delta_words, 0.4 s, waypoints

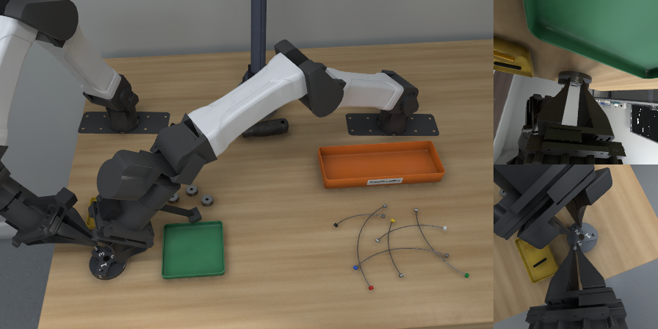R -272 724 456, 57 81 -11, -19 0 -98, 5. L -227 756 449, -66 71 -24, 34 0 -94, 20. Camera 777, -1 76 65, 100 1 0

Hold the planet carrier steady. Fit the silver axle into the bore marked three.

R down 3 away 1 tipaway 0 close 2 L right 0 close 10
